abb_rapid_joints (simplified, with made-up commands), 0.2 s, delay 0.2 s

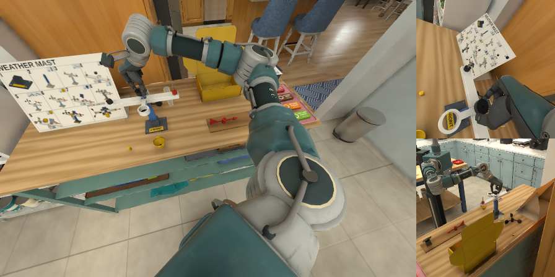R joints 87 50 -76 94 72 -69 30, 635 -173 214, -1 1 -100, 97 26 0, 20, tips 15 16 125, 16 58 126, 6 45 63, -10 43 56, -22 42 51. Torso joints 722. Base. Head -44 56. Camera 106 -53 561, 40 -38 -83, -69 -73 0
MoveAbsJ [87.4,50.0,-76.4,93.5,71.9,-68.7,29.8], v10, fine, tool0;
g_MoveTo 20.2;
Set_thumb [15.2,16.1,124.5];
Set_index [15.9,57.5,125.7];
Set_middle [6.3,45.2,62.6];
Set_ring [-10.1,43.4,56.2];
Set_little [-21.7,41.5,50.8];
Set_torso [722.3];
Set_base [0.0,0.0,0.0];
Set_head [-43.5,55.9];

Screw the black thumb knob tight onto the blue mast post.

MoveAbsJ [87.1,50.0,-76.5,93.0,71.9,-68.5,29.3], v10, fine, tool0;
g_MoveTo 5.2;
Set_thumb [15.8,28.6,123.2];
Set_index [17.9,45.4,121.5];
Set_middle [6.3,45.2,62.4];
Set_ring [-10.2,43.6,56.1];
Set_little [-21.1,41.1,51.3];
Set_base [0.2,0.0,0.0];
Set_head [-43.4,55.8];
